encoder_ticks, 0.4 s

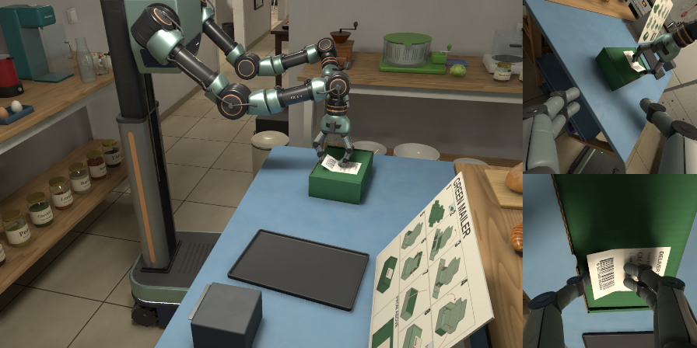R joints 44 6 62 -2 -107 11, 623 -312 91, -2 -10 -99, 96 -27 0, 44, tips 0 -34 145, 12 27 146, -12 27 146. L joints 39 -7 69 46 -90 64, 640 -5 172, 15 -79 -59, -66 -52 54, 86, tips 0 52 145, 12 -50 147, -12 -52 147. Torso joints 764. Base. Camera 550 -1577 734, -11 87 -48, 99 11 -3
2550,2114,2757,2025,827,2175,44,0,-34,145,12,27,146,-12,27,146,2489,1968,2834,2572,1021,2778,86,0,52,145,12,-50,147,-12,-52,147,764,0,0,2048

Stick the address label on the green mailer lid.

2575,2113,2700,2032,823,2172,51,0,-37,145,12,35,147,-12,33,146,2491,1968,2830,2573,1021,2777,86,0,52,145,12,-51,147,-12,-52,147,763,0,0,2048
